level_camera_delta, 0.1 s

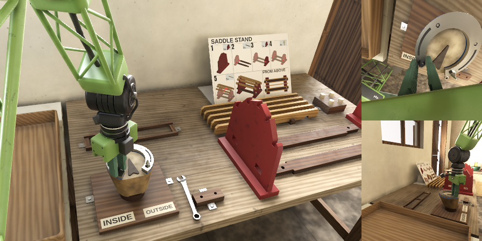R -127 566 552, 0 100 0, 54 0 84, 20. Base. Camera 692, 4 57 82, 100 -7 0

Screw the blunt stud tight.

R500500500500459500499 B500500500
